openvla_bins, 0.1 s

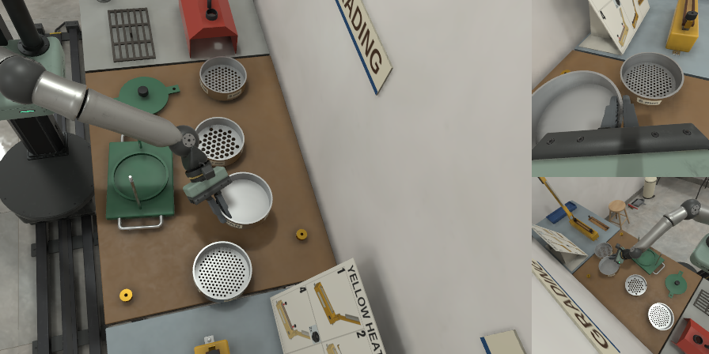R -108 103 1129, 42 86 29, -77 51 -38, 7. Base. Camera 1149, 13 -45 -88

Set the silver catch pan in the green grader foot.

128 128 128 128 128 128 0 128 128 128
